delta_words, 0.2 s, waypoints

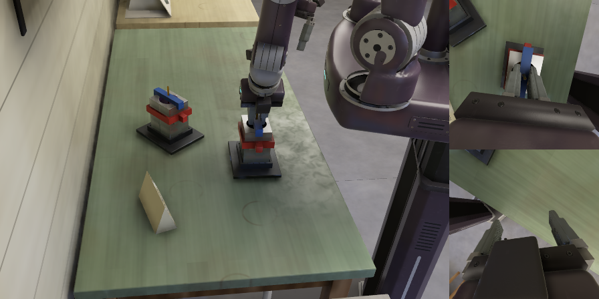R 194 568 1298, -25 92 -29, -76 0 65, 93. L 97 633 988, -3 93 37, 100 0 8, 18. Base. Camera 767, 2 60 80, 100 -3 0

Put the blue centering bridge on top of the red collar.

R right 0 ccw 1 L right 0 ccw 1 open 18 B500500499
